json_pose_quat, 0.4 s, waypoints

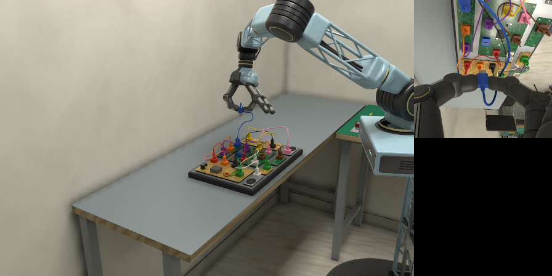R 632 -174 219, 8 31 -95, -94 33 3, 10, tips 0 -18 157, 30 126 156, 0 15 159, -30 127 155. Base. Camera 443 1474 739, 18 -92 -36, -98 -19 -3
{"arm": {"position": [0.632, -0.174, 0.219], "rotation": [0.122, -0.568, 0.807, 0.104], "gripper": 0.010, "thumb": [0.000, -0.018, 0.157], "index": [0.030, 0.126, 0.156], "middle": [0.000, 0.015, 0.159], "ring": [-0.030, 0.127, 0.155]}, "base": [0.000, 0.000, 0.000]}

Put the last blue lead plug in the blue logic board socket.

{"arm": {"position": [0.631, -0.140, 0.133], "rotation": [0.143, -0.531, 0.827, 0.116], "gripper": 0.000, "thumb": [0.000, 0.003, 0.143], "middle": [0.000, -0.019, 0.135], "ring": [-0.030, 0.128, 0.154]}}
